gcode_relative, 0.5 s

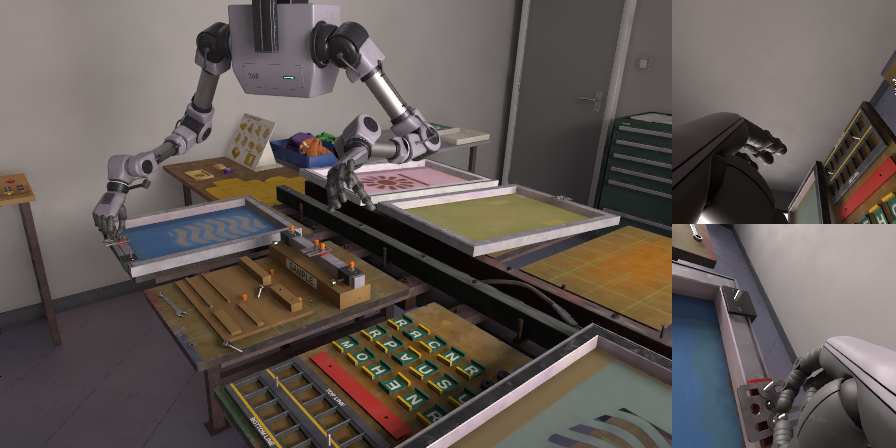R 378 -404 41, 0 -1 -100, 97 23 -1, 0, tips 15 36 108, 22 57 109, 5 43 74, -11 40 66, -27 37 59. L 427 413 282, 42 53 -74, -90 36 -26, 96, tips 15 12 123, 26 -105 124, 5 -106 125, -16 -106 122, -40 -102 103. Base. Camera 1434 855 668, -84 -40 -36, -43 90 0

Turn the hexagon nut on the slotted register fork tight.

T1 G91 G1 X-2.6 Y-1.4 Z-0.2 A0.1 B-0.1 C-35.7 S0.0
T1 M100 (thumb) -0.1 -1.1 -0.9
T1 M100 (index) -0.5 -2.6 -0.4
